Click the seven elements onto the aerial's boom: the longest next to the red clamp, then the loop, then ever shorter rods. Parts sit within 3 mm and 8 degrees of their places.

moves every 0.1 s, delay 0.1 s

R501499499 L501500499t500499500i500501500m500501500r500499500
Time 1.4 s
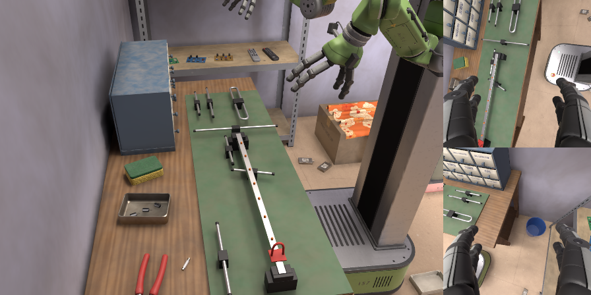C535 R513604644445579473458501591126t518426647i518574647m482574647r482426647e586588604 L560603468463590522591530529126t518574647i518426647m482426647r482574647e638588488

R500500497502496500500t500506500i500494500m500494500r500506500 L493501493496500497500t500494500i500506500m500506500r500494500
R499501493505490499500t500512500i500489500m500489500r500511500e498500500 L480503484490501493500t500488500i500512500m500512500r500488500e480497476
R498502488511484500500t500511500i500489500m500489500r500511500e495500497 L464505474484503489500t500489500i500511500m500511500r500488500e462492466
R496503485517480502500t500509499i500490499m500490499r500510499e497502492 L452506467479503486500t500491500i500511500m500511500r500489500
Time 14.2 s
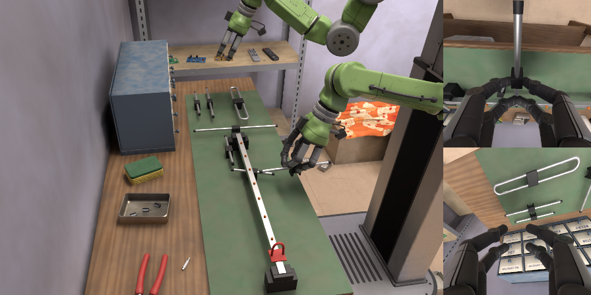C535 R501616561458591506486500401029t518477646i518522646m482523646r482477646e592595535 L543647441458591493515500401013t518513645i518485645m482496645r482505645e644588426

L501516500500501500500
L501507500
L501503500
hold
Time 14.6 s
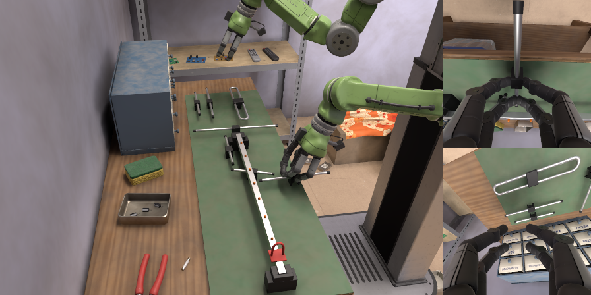C535 R501617561458591506486500401029t518477646i518522646m482523646r482477646e592595535 L543654442458591494514500401013t518513645i518485645m482496645r482505645e644589426

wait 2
L501500500t500480490i500531484m500528482r500472482
L501501500t500499500i500501500m500501500r500499500
Lt500501500i500499500m500499500r500501500
Lt500501500i500499500r500501500
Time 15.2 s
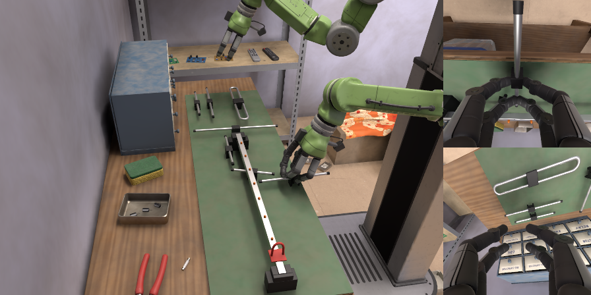C535 R501617561458591506486500401029t518477646i518522646m482523646r482477646e592595535 L543655442458591494514500401015t518514645i518484646m482495646r482505645e643589426

L501500499t500501499i500499499m500499499r500501499
Lt500502499i500499499m500499499r500501499
Lt500509500i500493500m500488500r500512500
L501498500t500509501i500492501m500485501r500514501
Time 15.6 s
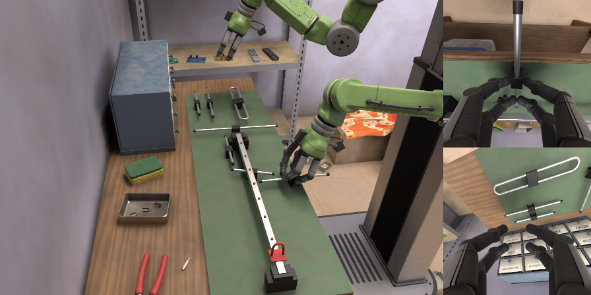C535 R501617561458591506486500401029t518477646i518522646m482523646r482477646e592595535 L543655442458591494514500401020t518517645i518482646m482493645r482508645e644589426

L502487502499500498500t500506501i500495501
L500477504497502496500t500500501i500500501m500493501r500507501
L491475508492505491500i500502500
L482478513487507485500m500502500r500498500
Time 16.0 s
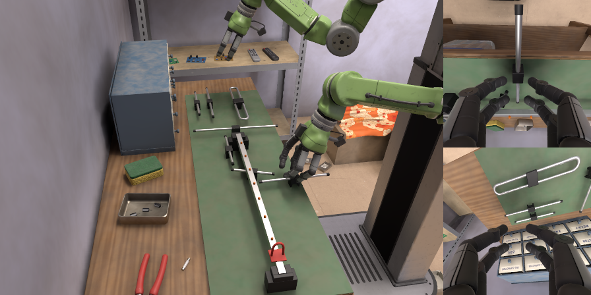C535 R501616561458591506486500401029t518477646i518522646m482523646r482477646e592595535 L544650442461592493513498401034t518525646i518475647m482479646r482521646e642589425

Re500501500 L475482517484509480500t500495500i500505500m500505500r500496500e431497519
L472486518483510479500i500505500r500496500
L474491515485509481500t500495500i500505500r500496500
L480496512488507485500t500497499i500506498m500505498r500495499
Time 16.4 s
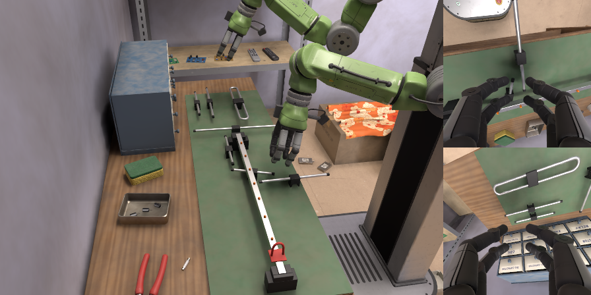C535 R501617561458591506486500401029t518477646i518522646m482523646r482477646e592595535 L535643448481595476497475403025t518520646i518480647m482482646r482519646e618588433

L488502506492505490500t500487495i500520492m500520492r500481492
L495507502495503495500t500498499i500504499m500503499r500497499
L499506499498501498500t500491497i500512495m500512495r500488495
L500503499t500505503i500490504m500490504r500509504
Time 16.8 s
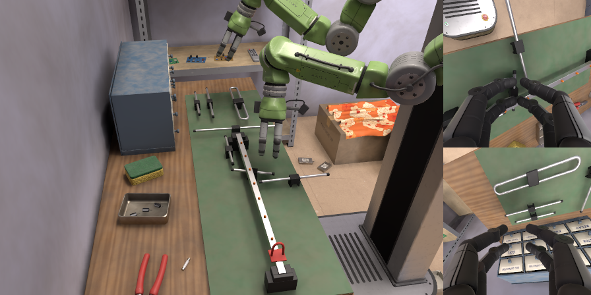C535 R501617561458591506486500401029t518477646i518522646m482523646r482477646e592595535 L529644451494593463485463408002t518511644i518493642m482493643r482508643e603585440

Lt500505503i500491504
Li500490504
hold
hold
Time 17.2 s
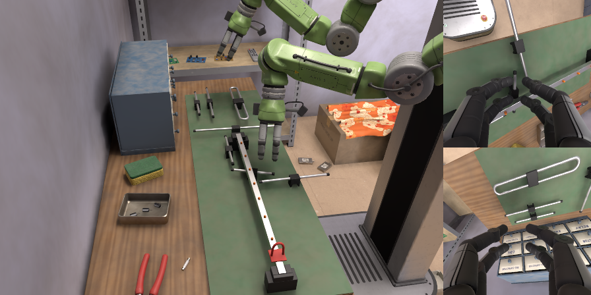C535 R501617561458591506486500401029t518477646i518522646m482523646r482477646e592595535 L529645451494593463485463408015t518516647i518485646m482485646r482515646e602585441

L502510496
L502520492
L502524492
L500521494
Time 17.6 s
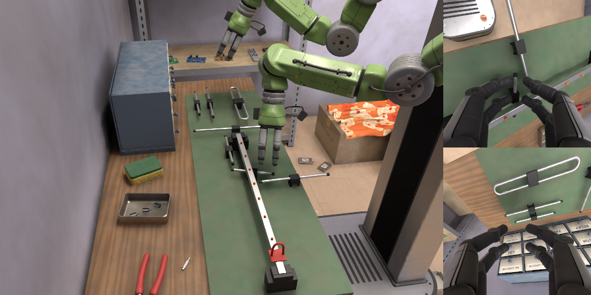C535 R501617561458591506486500401029t518477646i518522646m482523646r482477646e592595535 L529649450494593463485463409017t518516647i518484646m482484646r482516646e603586440

L501517496500501500500
L501512497
hold
L501501499
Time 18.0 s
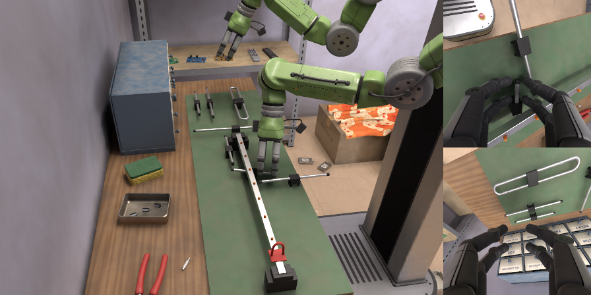C535 R501617561458591506486500401029t518477646i518522646m482523646r482477646e592595535 L529656448494593463484463409017t518516647i518484646m482484646r482516646e602588440

hold
L501500499t500497500i500502500m500502500r500498500
Lt500494500i500505500m500505500r500495500
hold
Lt500494500i500505500m500505500r500495500
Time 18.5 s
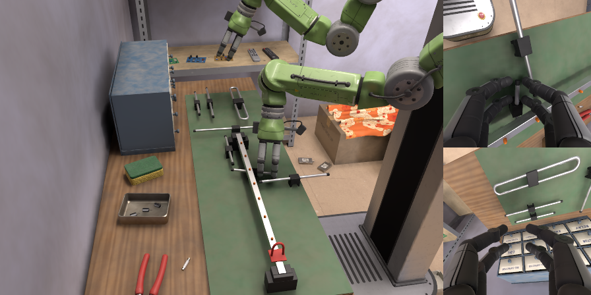C535 R501617561458591506486500401029t518477646i518522646m482523646r482477646e592595535 L529657448494593463484463409013t518514647i518485647m482485647r482515646e602588440

Lt500494500i500505500m500505500r500495500
Lt500494500i500505500m500505500r500495500
Lt500497499i500504499m500503499r500497499
Lt500495497i500509496m500508496r500492496
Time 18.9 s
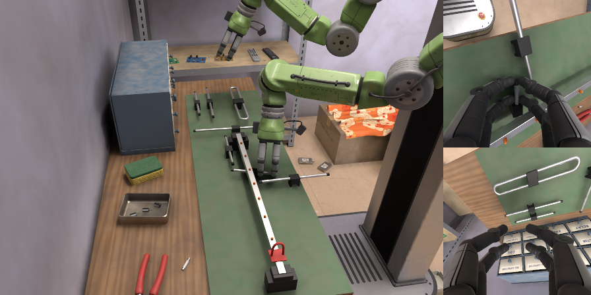C535 R501617561458591506486500401029t518477646i518522646m482523646r482477646e592595535 L529657448494593463484463409004t518508648i518488648m482489647r482511647e603588440

Lt500495496i500510494m500509495r500491495
Li500509496r500492496
Li500507497m500508497
hold
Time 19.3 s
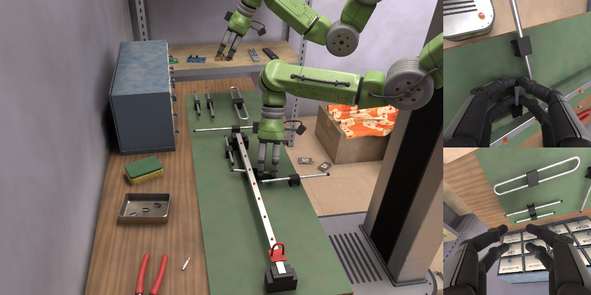C535 R501617561458591506486500401029t518477646i518522646m482523646r482477646e592595535 L529657448494593463484463409002t519508646i518491646m482490646r482510646e602588440

hold
L507499510
L513499520
L517499527
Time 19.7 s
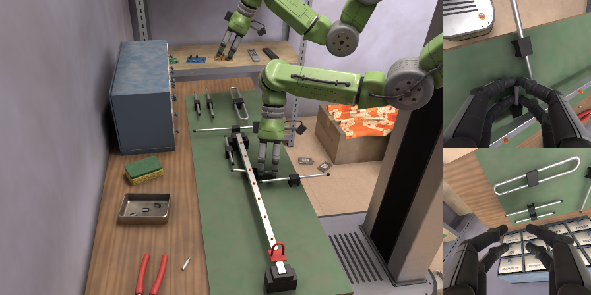C535 R501617561458591506486500401029t518477646i518522646m482523646r482477646e592595535 L530657449494593463484463409002t519508646i518490646m482490646r482510646e603588440

L518499529
L519499530
L519500530
L518500530
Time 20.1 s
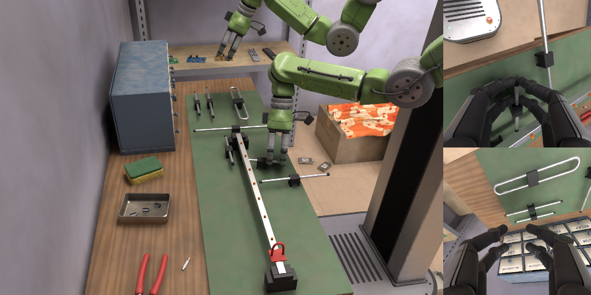C535 R501617561458591506486500401029t518477646i518522646m482523646r482477646e592595535 L537657461494593463484462409002t519508646i518490646m482490646r482510646e605588442

L517499528
L514499522
L510500515
L506500508
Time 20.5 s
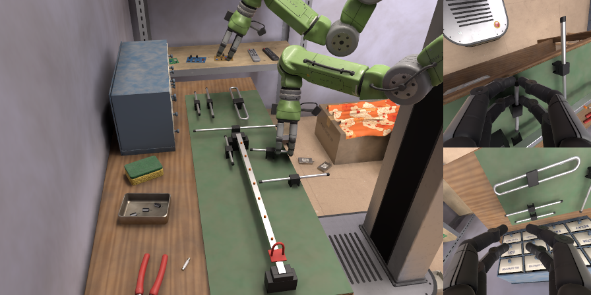C535 R501617561458591506486500401029t518477646i518522646m482523646r482477646e592595535 L544657472494593463484462409002t519508646i518490646m482490646r482510646e605588445

hold
hold
hold
hold
hold
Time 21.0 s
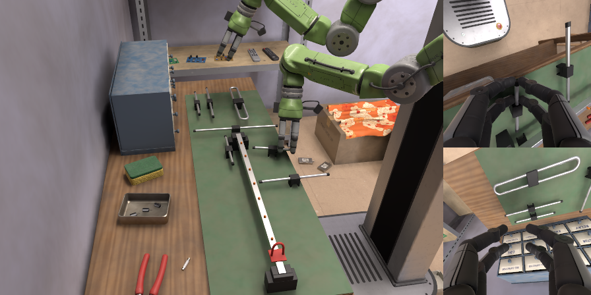C535 R501617561458591506486500401029t518477646i518522646m482523646r482477646e592595535 L546657475494593463484462409002t519508646i518490646m482490646r482510646e605588446

R514498504500501500500t500497500i500503500m500503500r500497500 Lt500497499i500505498m500506497r500494498
R527496509500503500500t500491500i500509500m500509500r500491500 L501500499t500499499i500502499m500502499r500498499
R541495514500505500500t500490500i500510500m500510500r500490500 L501500499t500501500i500499500m500499500r500501500
R549494517500506500500 Lt500501500i500499500m500499500r500501500
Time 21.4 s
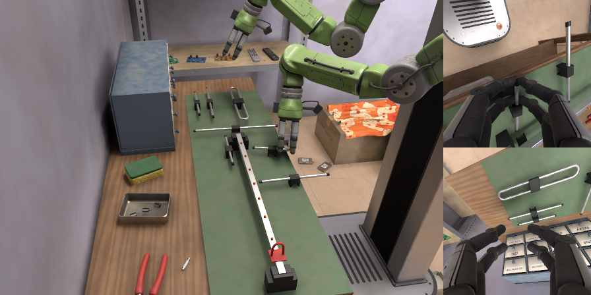C535 R506616563458591506484500401036t518474646i518526647m482526647r482474647e596595534 L546657475494593463484463409003t519508646i518490646m482490646r482510646e605588446

R547494516500505500500 Lt500502500i500498500m500498500r500502500
R539495513501504500500 L501498500t500502500i500498500m500498500r500502500
R528497509501503499500 L498489503500500501500t500505500i500495500m500495500r500505500
R518498506500503499500 L494479509501499503500t500505500i500496500m500496500r500504500
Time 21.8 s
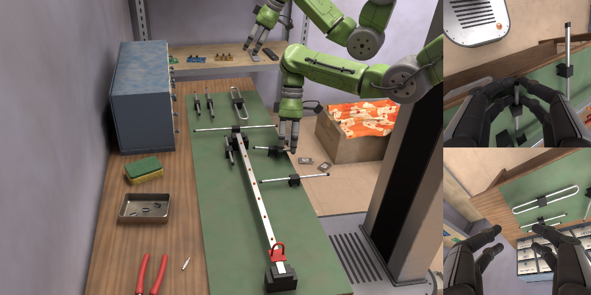C535 R526614569458590510477500403050t518467646i518533647m482533647r482467647e608596529 L546656475494593463484462409008t519511646i518487646m482487647r482513646e605588446

R509499503 L483475519503498507500t500504500
L471477528504497510500t500503500i500498500m500498500r500502500
R501500500 L462480534505496513500t500507500i500493500m500493500r500507500
L458483536506495515500t500507500
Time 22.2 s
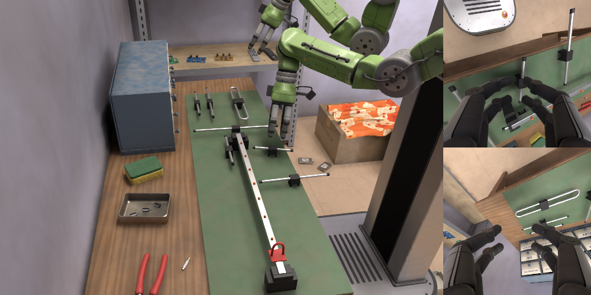C535 R529613570459591510475500403050t518467646i518533647m482533647r482467647e610596527 L537647484485593467491465407018t519517646i518483646m482483647r482517646e602586449

L457485537507495516500
L458487536507495516500
L463491531506496514500
L469496525505497512500
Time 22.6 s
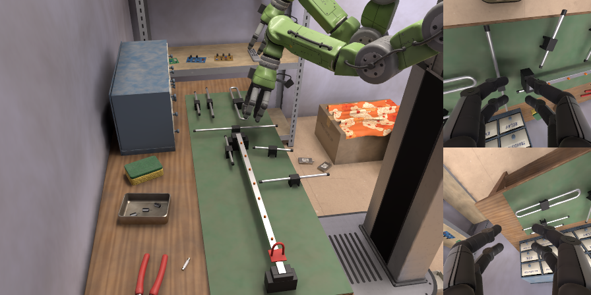C535 R529614571459591510475500403050t518467646i518533647m482533647r482467647e610596527 L519641500468591474505474404030t519523646i518477646m482477647r482523646e593582460

L479503515504498508500
L488507507503499505500
L496507501
hold
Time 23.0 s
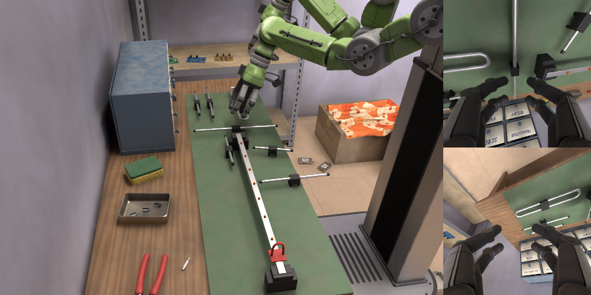C535 R529614570459591510475500403050t518467646i518533647m482533647r482467647e610596527 L510642507460588477510479403030t519523646i518477646m482477647r482523646e589580465

hold
L501499499
hold
hold
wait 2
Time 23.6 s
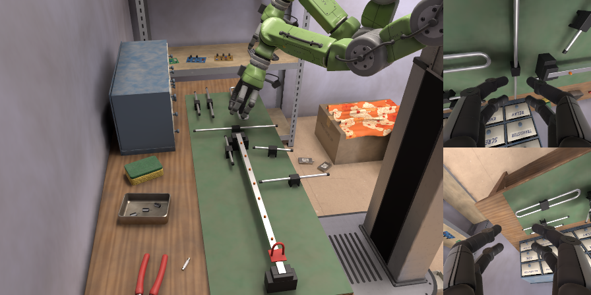C535 R529614570459591510475500403050t518467646i518533647m482533647r482467647e610596527 L510643507459588477510479403030t519523646i518477646m482477647r482523646e589580465

L501500498
hold
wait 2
L499509498
L496519496
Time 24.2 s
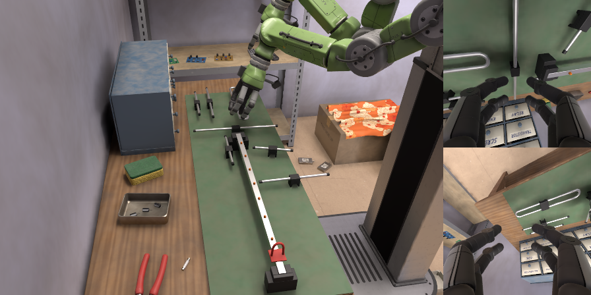C535 R529614570459591510475500403050t518467646i518533647m482533647r482467647e610596527 L510643506459588477510479403030t519523646i518477646m482477647r482523646e589580465

L496524495
L496521496
L497516497
L499511498
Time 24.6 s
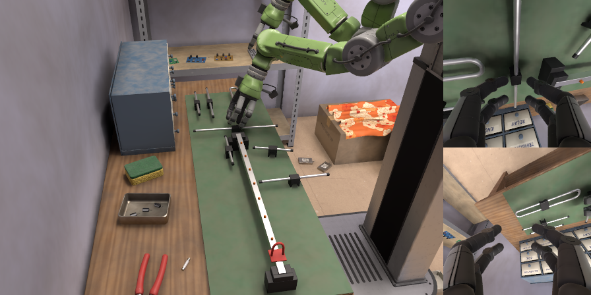C535 R529614570459591510475500403050t518467646i518533647m482533647r482467647e610596527 L508652505459588477510479403030t519523646i518477646m482477647r482523646e587580466

L500505499
L501501499
hold
Lt500498500i500502500m500503500r500497500
Lt500495500i500505500m500505500r500495500
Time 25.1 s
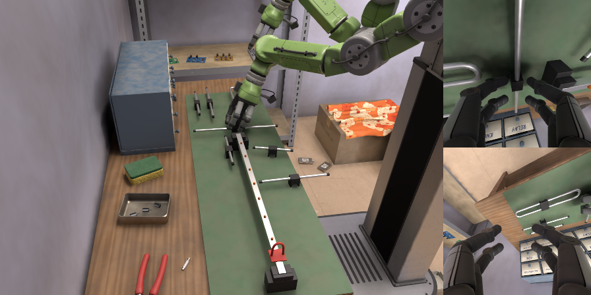C535 R529614570459591510475500403050t518467646i518533647m482533647r482467647e610596527 L508655505459588477510479403030t519523646i518477646m482477647r482523646e586580466

hold
Lt500495500i500505500m500505500r500495500
Lt500495500i500505500m500505500r500495500
Lt500495500i500505500m500505500r500495500
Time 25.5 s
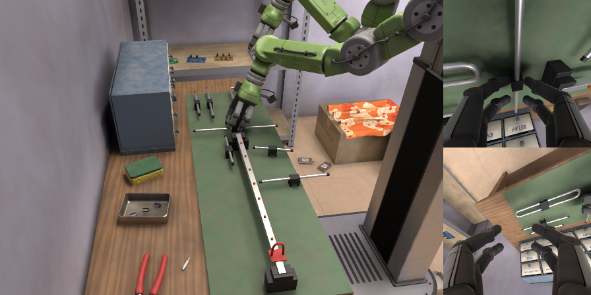C535 R529614570459591510475500403050t518467646i518533647m482533647r482467647e610596527 L508655505459588477510479403020t519518646i518482646m482482647r482518647e586580466

Lt500501500i500499500m500505500r500495500
Li500499500m500505500r500495500
Lm500505500r500495500
Lm500505500r500495500
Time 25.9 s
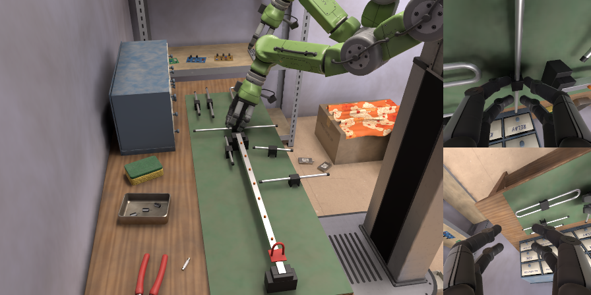C535 R529614570459591510475500403050t518467646i518533647m482533647r482467647e610596527 L508655505459588477510479403020t519518647i518482647m482488647r482512647e586580466

Lm500505500r500495500
Lm500505500r500495500
Lt500483494i500524490m500521489r500479489
Lt500497500i500503500m500503500r500497500
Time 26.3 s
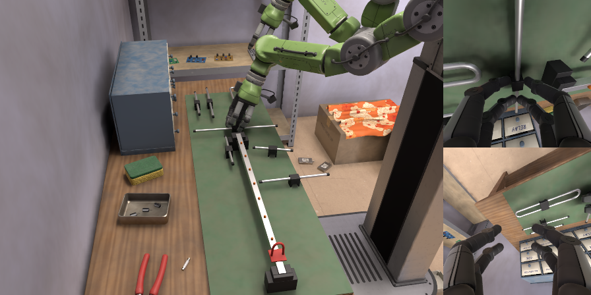C535 R529614570459591510475500403050t518467646i518533647m482533647r482467647e610596527 L508655505459588477510479403021t519518647i518482647m482493647r482507647e586580466

Lt500493497i500512496m500513494r500488494
Lt500477488i500533481m500533478r500467478
Lt500464477i500549463m500547457r500453457
Lt500463474i500551457m500549451r500451451
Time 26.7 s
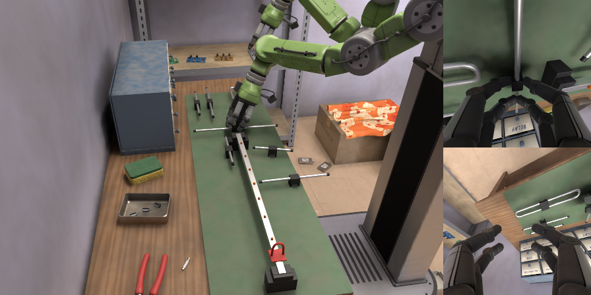C535 R529614570459591510475500403050t518467646i518533647m482533647r482467647e610596527 L508655505459588477510479403015t519515646i518484646m482495647r482505646e586580466

Lr500451452
hold
Lt499465477m500549453
Li500552457
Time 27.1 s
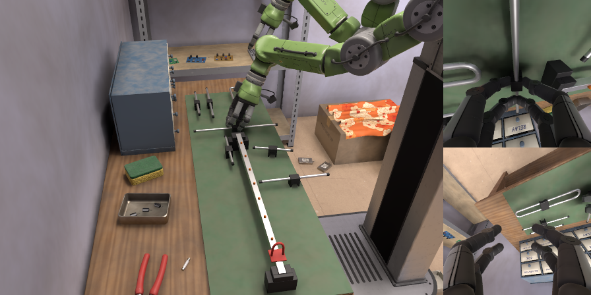C535 R529614570459591510475500403050t518467646i518533647m482533647r482467647e610596527 L508655505459588477510479403013t519513644i518484646m482496646r482504646e586580466

hold
L501497499
L501484496
L502471490
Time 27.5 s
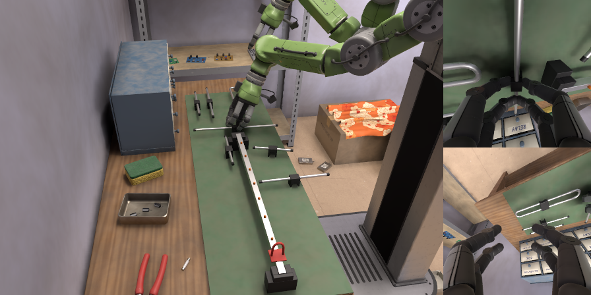C535 R529614570459591510475500403050t518467646i518533647m482533647r482467647e610596527 L508655505459588477510479403013t518513645i518484646m482496646r482504646e586580466

L505463474
L508464457501500500500
L510472443501499500500
L511483436501499500500
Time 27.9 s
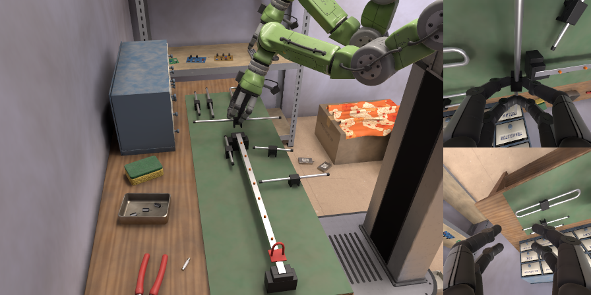C535 R529614571459591510475500403050t518467646i518533647m482533647r482467647e610596527 L509642495459589478509480402013t518513645i518484646m482496646r482504646e592584457

L512492434501499501500
L512496434501499501500
L511498433
L511500433500499500500
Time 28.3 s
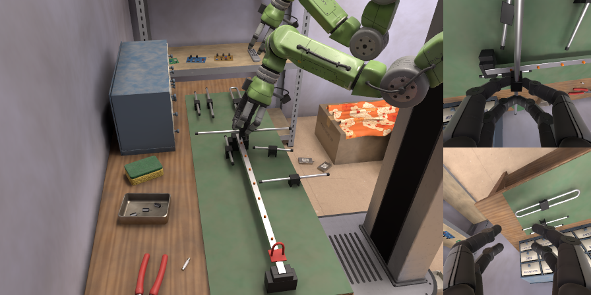C535 R529614570459591510475500403050t518467646i518533647m482533647r482467647e610596527 L512637468459589481510483402013t518513645i518484646m482496646r482504646e604589441

L512500434501499500500
L512500433501498500500
L512500433
L511500434501499501500
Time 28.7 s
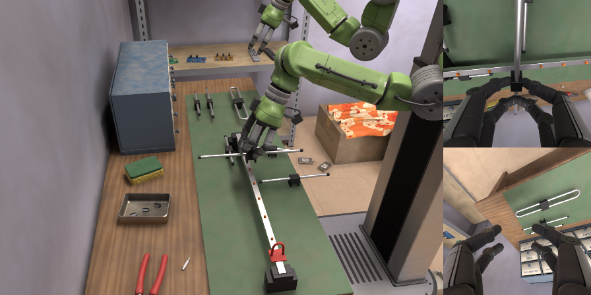C535 R529614570459591510475500403050t518467646i518533647m482533647r482467647e610596527 L515637444459589482511485402013t518513645i518484646m482496646r482504646e615590433

L511500434
L512500434501499500500t501465477i499552456
L512500434
L511500436501499500500
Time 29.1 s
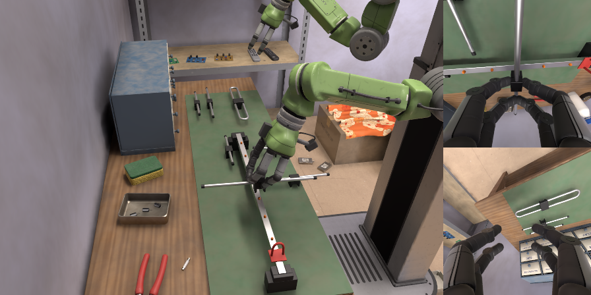C535 R529613570459591510475500403050t518467646i518533647m482533647r482467647e610596527 L519637413459590484512488401013t518513645i518484646m482496646r482504646e621590432

L510502443
L508503452500499501500
L506506467500499500500
L504507481
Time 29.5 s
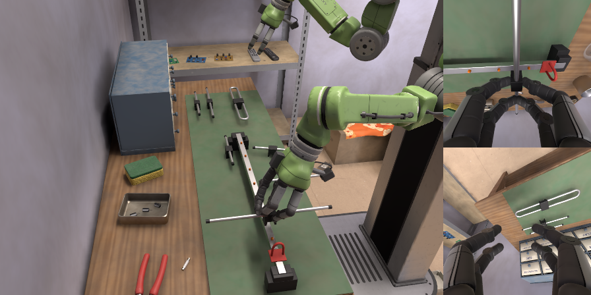C535 R529613570459591510475500403050t518467646i518533647m482533647r482467647e610596527 L522638389459590485513490401013t519513645i518484646m482496646r482504646e617591431

L503505492
Lt500466478i499552456
Li499552456
Li499552456
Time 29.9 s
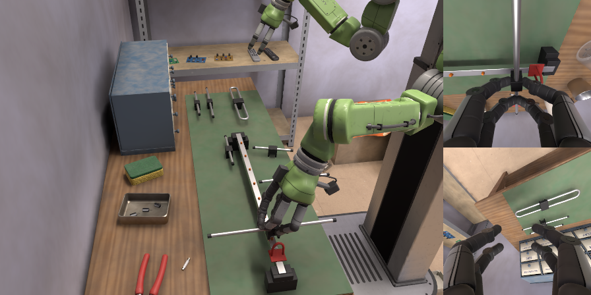C535 R529613570459591511475500403050t518467646i518533647m482533647r482467647e610596527 L523640384459590485513490401013t519513645i518484646m482496646r482504646e616591430

Li499552456
Li499552456
Li499552456
Li499552456
Li499552456
Li499552456
Li499552455
L500500501i499552455
Li499552455
L501499501i499552455
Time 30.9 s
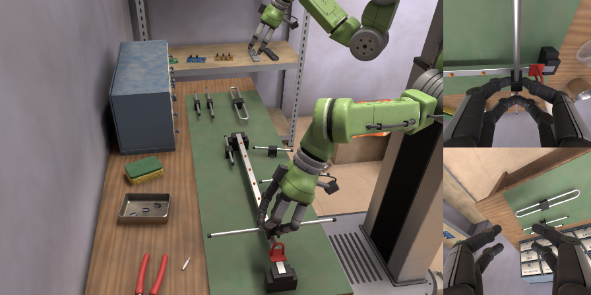C535 R529613570459591511475500403050t518467646i518533647m482533647r482467647e610596527 L523640384459590485513490401013t519513645i518484646m482496646r482504646e616591430

Li499552455
Li499552455
L501501499501500501500i499552455
L502505498504501502500i499552455
L502506498505501502500i499552455
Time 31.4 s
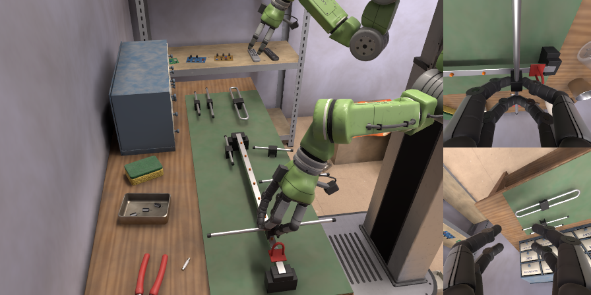C535 R529613570459591511475500403050t518467646i518533647m482533647r482467647e610596527 L523640384458590486513491401013t519513645i518484646m482496646r482504646e616591430

L502505498i499552455
L501505500i499552455
L501508500i499552455
L501510500i499552455
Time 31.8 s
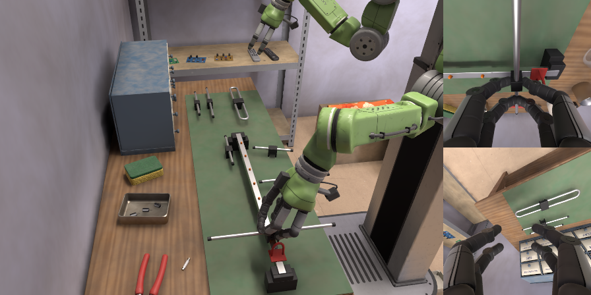C535 R529613570459591511475500403050t518467646i518533647m482533647r482467647e610596527 L523643384457590490513495401013t519513645i518484646m482496646r482504646e616591429

L499512500i499552455
L498513500i499552455
L497516500i499552456
L496517500t500464476i500551459
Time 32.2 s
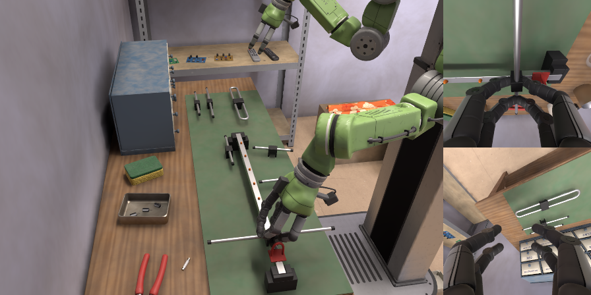C535 R530613571459591510475500403050t518467646i518533647m482533647r482467647e610596527 L523646384457590489513494401013t519513645i518485645m482496646r482504646e615591429

L496516499
L498513499
L500506500
L501501500
